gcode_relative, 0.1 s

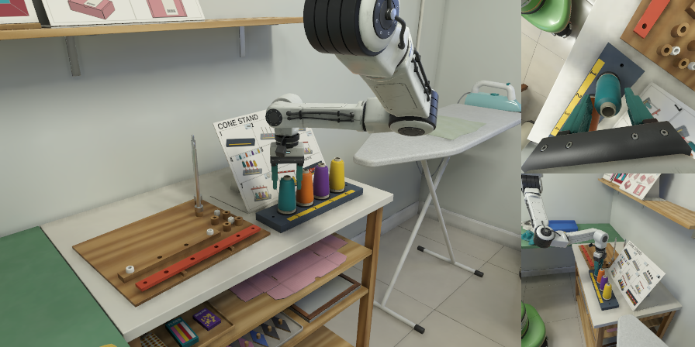R 582 -387 914, 0 0 -100, 93 37 0, 59. Base. Camera 176 641 1396, 40 -84 -38, -91 -42 -2

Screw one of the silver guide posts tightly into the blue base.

G91 G1 X0.1 Y-0.1 Z2.8
